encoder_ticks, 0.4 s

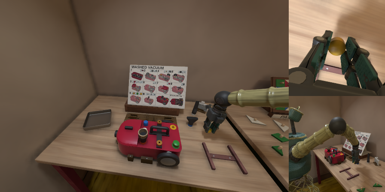R joints 131 37 37 109 -64 -59 37, 709 -222 95, 0 1 -100, 21 -98 -1, 29. Torso joints 589. Base. Camera 135 29 625, 81 28 -52, 33 -94 0
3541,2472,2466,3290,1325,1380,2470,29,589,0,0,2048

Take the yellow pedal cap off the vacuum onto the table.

3506,2525,2433,3223,1299,1380,2374,19,590,0,0,2048
